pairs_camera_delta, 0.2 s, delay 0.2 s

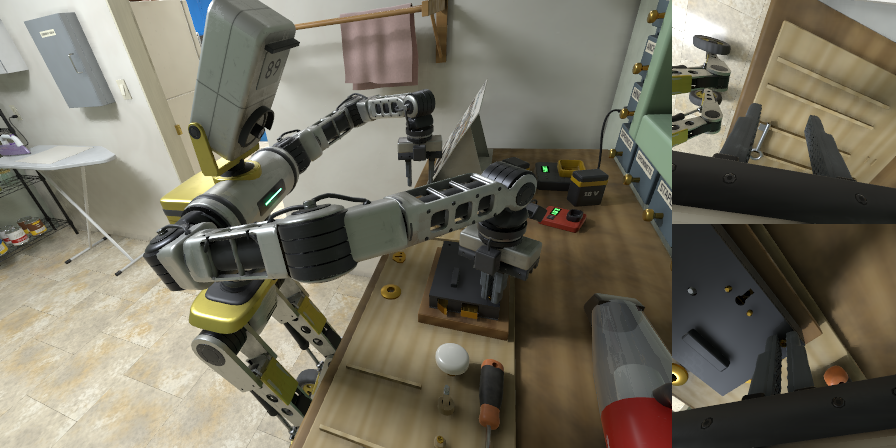R 274 122 607, 13 84 52, 68 30 -67, 8. L 233 -119 955, 14 84 52, 97 0 -26, 45. Base. Camera 539, -14 -84 -52

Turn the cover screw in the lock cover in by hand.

R: rotation rx=-1.6 ry=-10.3 rz=-6.3 grip=+14 | L: position x=+0 y=+0 z=+0 | base forward=+0 left=+0 turn_left=+0.0
